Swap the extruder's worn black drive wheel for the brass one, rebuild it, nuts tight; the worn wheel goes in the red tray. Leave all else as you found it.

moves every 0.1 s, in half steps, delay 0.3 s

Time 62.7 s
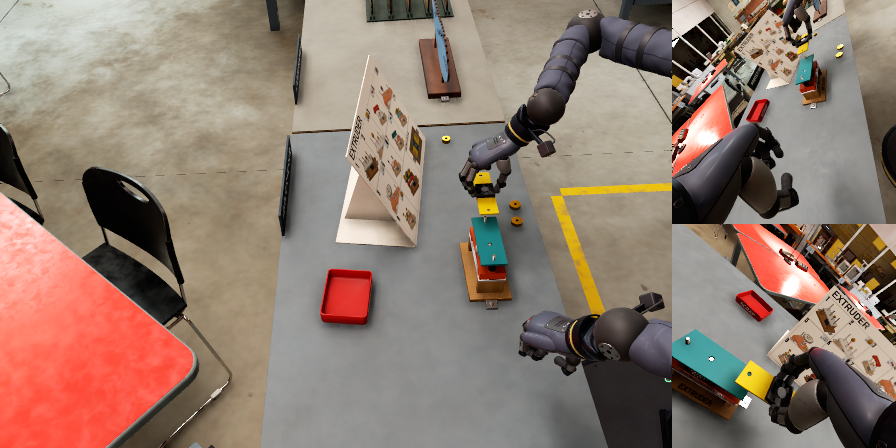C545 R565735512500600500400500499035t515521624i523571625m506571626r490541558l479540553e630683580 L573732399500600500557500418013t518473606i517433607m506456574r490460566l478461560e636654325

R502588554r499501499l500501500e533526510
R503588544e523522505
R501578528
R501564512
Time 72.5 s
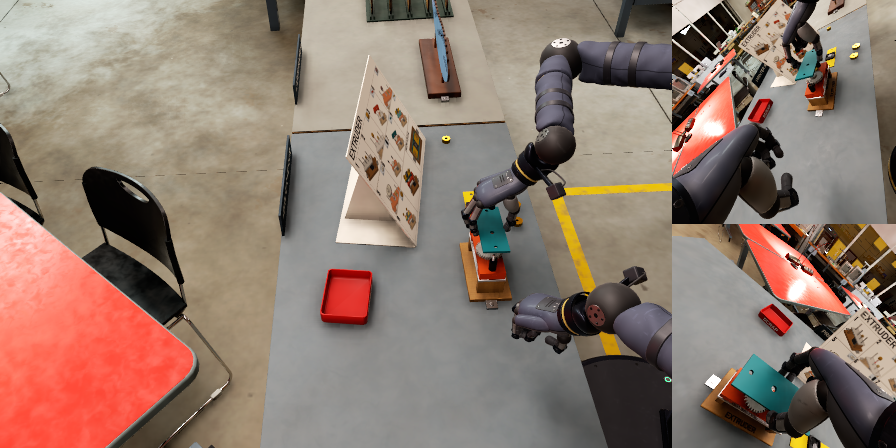C545 R564736483500600500400500499049t515513624i524577625m506577625r490540564l479539557e612689561 L571734410500600500566500425013t518473606i517433607m506456574r490460566l478461560e627666325

R506510602t501522497r500500497l500500498e574494570 L486512604498470500500
R504516602e578494564 L486512606498470502500
R505530598r500501498l500501498 L486510606498470502500
R506544590 L488508604500470500500
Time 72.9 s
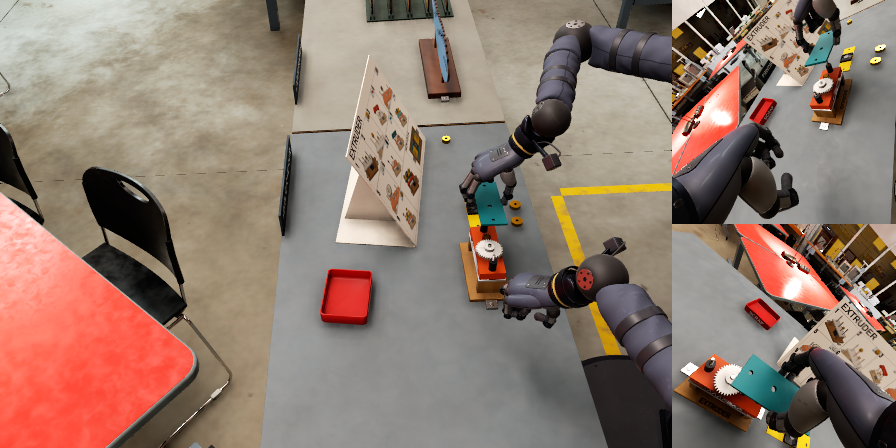C545 R565732500500600500400500500049t515513624i524577625m506576625r490540560l479540554e621685573 L569736426501600500577500436013t518473606i517433607m506456574r490460566l478461560e615688331

R505562576 L488504606500470500500
R503576564r500501499l500501499 L488504604498470502500
R502584556 L490516592498474502500e461530621
R503584546 L492532575500480500500
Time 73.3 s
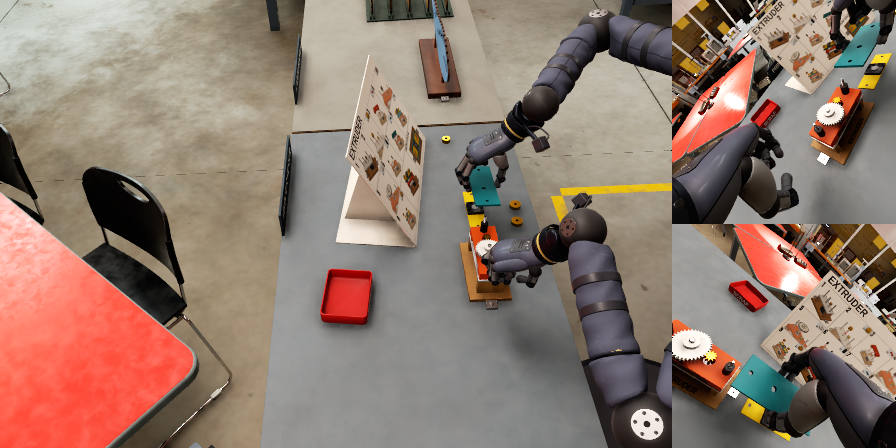C545 R566740521500600500400500499049t515513624i524577625m506577625r490541558l479541552e638685585 L566738449501600501590500456013t518473606i517433607m506456574r490460566l478461560e595715358

R503574528t502522496i499489498r499501499e512522499 L495546543500488500500
R501560510e502518496 L499554512
R500544500 L502548498
R500530498 L502536496
